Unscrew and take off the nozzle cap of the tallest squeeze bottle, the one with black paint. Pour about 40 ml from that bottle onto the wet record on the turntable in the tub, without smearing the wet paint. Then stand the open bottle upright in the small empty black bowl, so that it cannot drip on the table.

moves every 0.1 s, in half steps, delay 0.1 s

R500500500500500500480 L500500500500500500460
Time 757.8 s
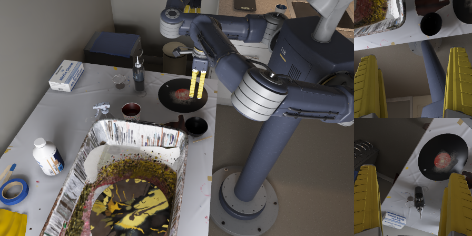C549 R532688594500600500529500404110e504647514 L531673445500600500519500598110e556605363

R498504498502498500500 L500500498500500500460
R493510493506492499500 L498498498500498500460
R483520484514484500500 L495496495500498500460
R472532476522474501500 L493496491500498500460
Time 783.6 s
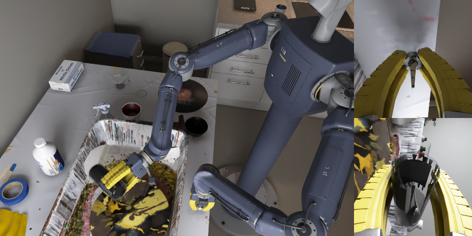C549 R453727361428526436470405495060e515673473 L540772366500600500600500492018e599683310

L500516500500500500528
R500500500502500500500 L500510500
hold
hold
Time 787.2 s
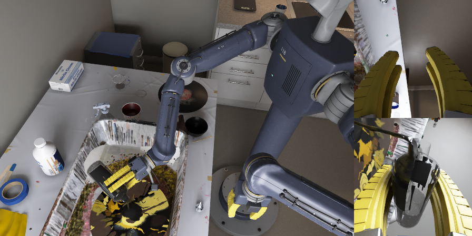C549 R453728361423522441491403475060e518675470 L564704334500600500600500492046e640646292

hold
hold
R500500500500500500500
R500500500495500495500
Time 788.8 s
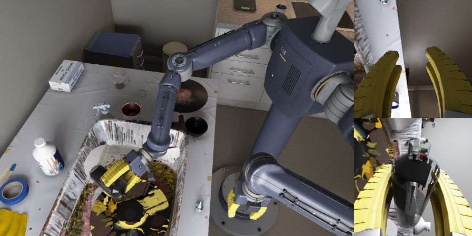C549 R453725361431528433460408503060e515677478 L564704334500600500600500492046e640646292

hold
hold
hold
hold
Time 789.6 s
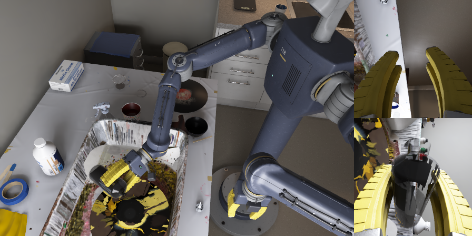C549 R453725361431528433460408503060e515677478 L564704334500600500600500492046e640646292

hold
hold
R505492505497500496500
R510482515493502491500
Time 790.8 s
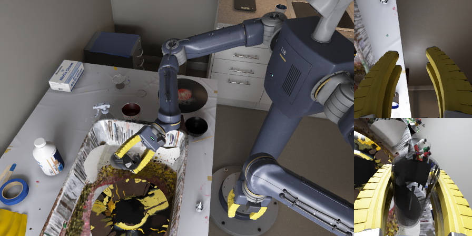C549 R469705381437524426431439539060e508678512 L564704334500600500600500492046e640646292

R565460579476492473500e500494603
R567468581480488477500e500474603
R570478584485484478500e504464603
R570486584489482481500e510462604
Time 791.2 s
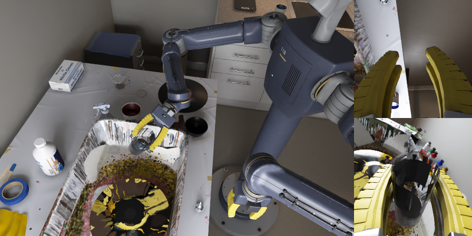C549 R483698398446522419419461544060e508674534 L564704334500600500600500492046e640646292

R570492586492480485500e516464605
R570496586494478487500e522464604
R570498586496476486500e526456601
R572498586496476488500e529450597
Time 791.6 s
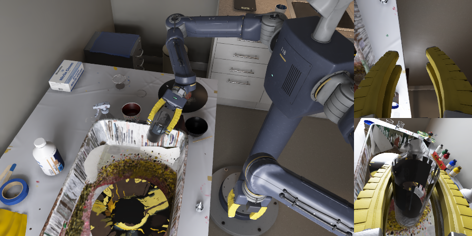C549 R498696416460522411410473533060e513667555 L564704334500600500600500492046e640646292

R572498586496476488500e535452594
R572498588496476486500e543458595
R570498586496476486500e549470594
R572500586496476486500e559484594
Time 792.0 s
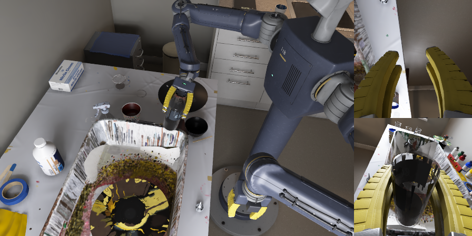C549 R513695434478522405403483519060e522659575 L564704334500600500600500492046e640646292

R572500586496476488500e569502597
R570500584496478488500e582526597
R558502572497482490500e579544581
R545506556497484492500e572552562
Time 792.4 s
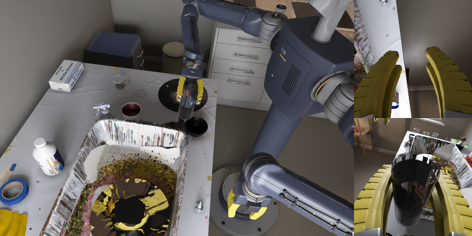C549 R526695449493520402401491506060e533660590 L564704334500600500600500492046e640646292

R539506545497486492500
R535514543499488494500
R530528536499492494500
R523544529497492496500
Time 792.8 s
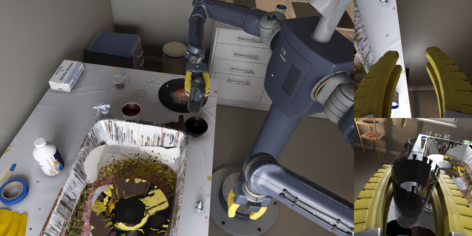C549 R536697461504519402400497495060e550672603 L564704334500600500600500492046e640646292

R520552523497494496500
R513568516499496496500
R507590507
R502596502
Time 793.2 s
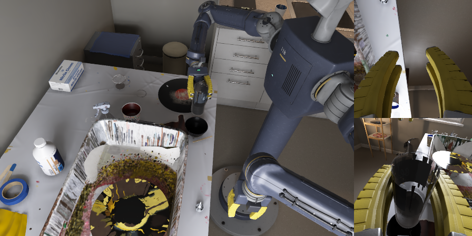C549 R539708465508517402400500492060e556680605 L564704334500600500600500492046e640646292

R500584500500500500500e530572487
R500562500e529556490
R500540502e519536493
R500518500e508514497
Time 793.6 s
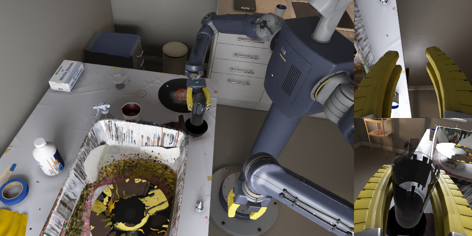C549 R540726465509517402400500491060e562695602 L564704334500600500600500492046e640646292

R500506500e502504500
Re498498500
hold
hold
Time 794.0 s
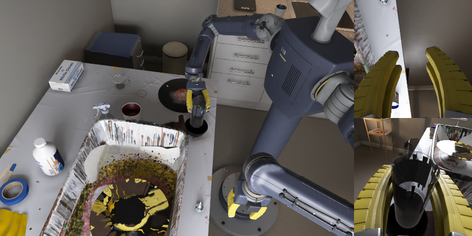C549 R540728465509517402400500491060e563697602 L564704334500600500600500492046e640646292

hold
hold
hold
hold
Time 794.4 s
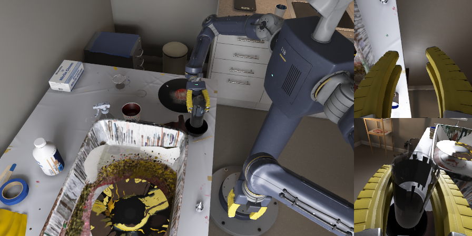C549 R540728465509517402400500491060e563697602 L564704334500600500600500492046e640646292

hold
R500508500
R502520500
R502536502e523536492
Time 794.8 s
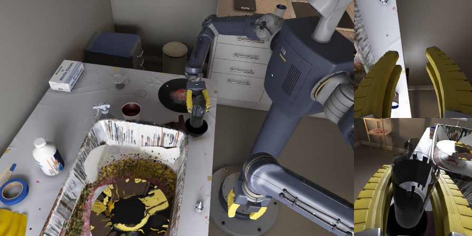C549 R540729465509517402400500491060e564698602 L564704334500600500600500492046e640646292

R502550502
R502558502e534550487
R502556502
R502546502 L500500500
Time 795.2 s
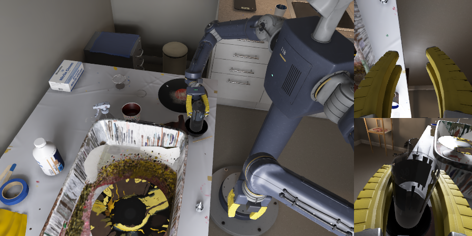C549 R540738466509517402400500491060e569706600 L564704334500600500600500492046e640646292

R502534502
R502524500
R500516502
R500508500
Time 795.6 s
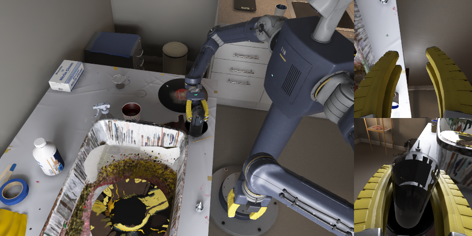C549 R540746466509517402400500491060e572711598 L564704334500600500600500492046e640646292

hold
R500500500
hold
hold
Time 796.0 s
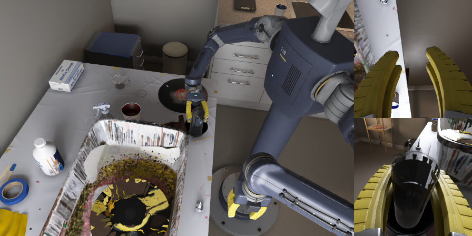C549 R540747466509517402400500491060e572711597 L564704334500600500600500492046e640646292

hold
hold
hold
hold
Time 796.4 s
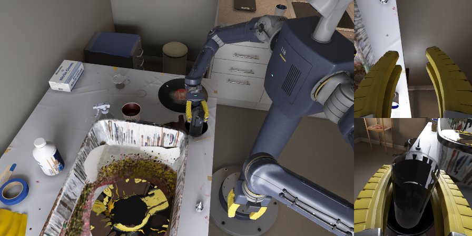C549 R540747466509517402400500491060e572711597 L564704334500600500600500492046e640646292

hold
hold
hold
R500502500500500500534
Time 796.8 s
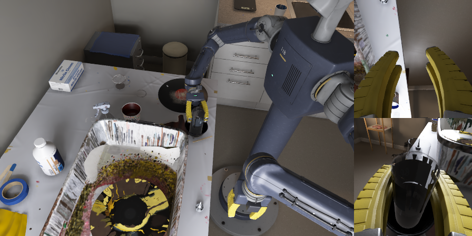C549 R540747466509517402400500491060e572711597 L564704334500600500600500492046e640646292

hold
hold
hold
hold
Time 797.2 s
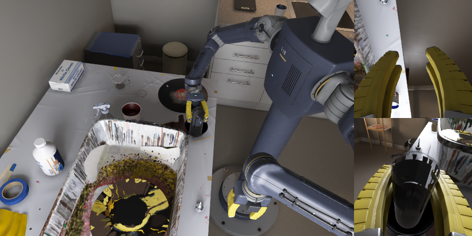C549 R540748466509518402400500491060e572711597 L564704334500600500600500492046e640646292

hold
hold
hold
R500500502
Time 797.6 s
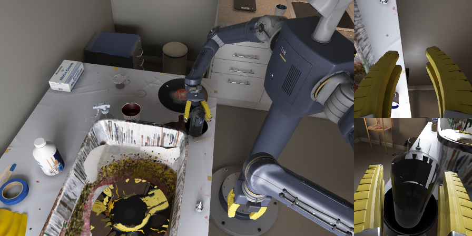C549 R540748466509517402400500491094e573712597 L564704334500600500600500492046e640646292

R499498508
R497492521
R496484539e526486524
R495476557e543484532
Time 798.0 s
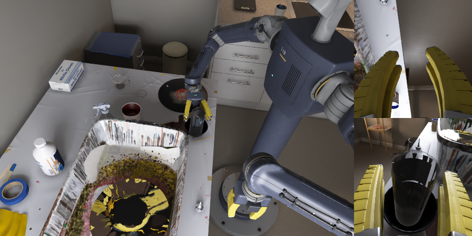C549 R540747468509517402400500491094e573710599 L564704334500600500600500492046e640646292

R495460572e552474539
R491442576e551464543
R494424566e539454543
R495412549e528454536
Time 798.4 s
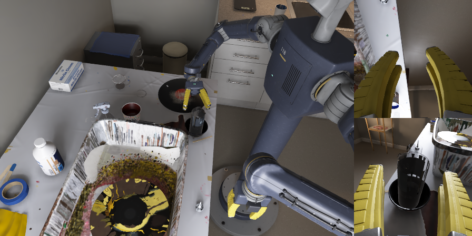C549 R539737484508518402400500491094e585702609 L564704334500600500600500492046e640646292

R497416535e524464527
R498430527e523480517
R498452516e518492509
R498470510e513500504
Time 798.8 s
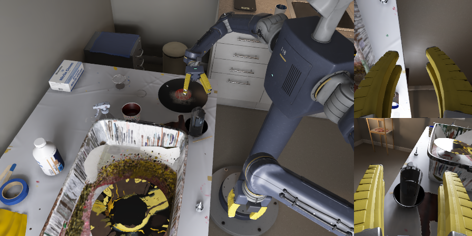C549 R538722491509518402400500491094e589696613 L564704334500600500600500492046e640646292

R499486504e506504501
Re502504500
hold
hold
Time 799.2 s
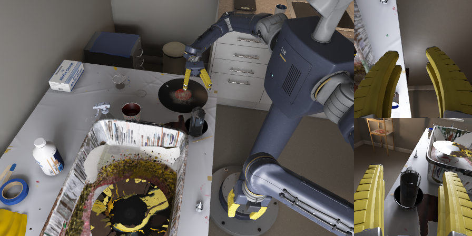C549 R538718492509518402400500491094e590696614 L564704334500600500600500492046e640646292

hold
hold
hold
hold
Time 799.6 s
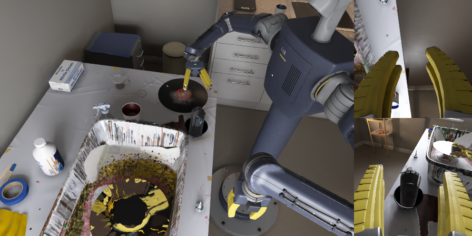C549 R538718492509517402400500491094e590696614 L564704334500600500600500492046e639646292

hold
hold
hold
hold
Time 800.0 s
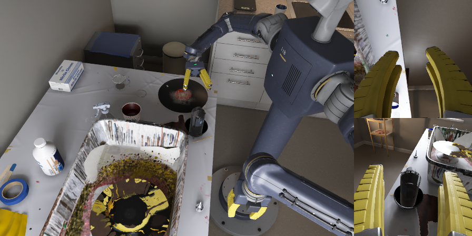C549 R538718492509517402400500491094e590696614 L564704334500600500600500492046e639646292

hold
hold
hold
hold
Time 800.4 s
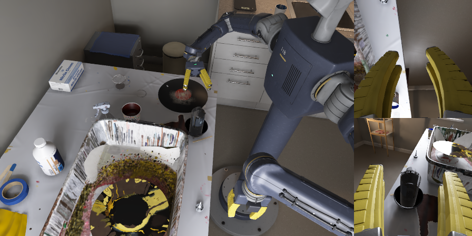C549 R538718492509517402400500491094e590696614 L564704334500600500600500492046e639646292

hold
hold
hold
hold
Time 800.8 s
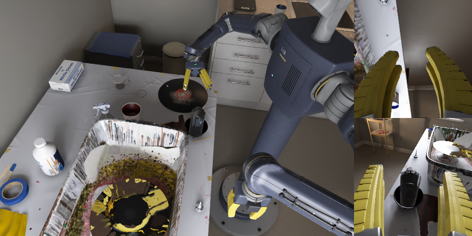C549 R538718492509517402400500491094e590696614 L564704334500600500600500492046e639646292

done
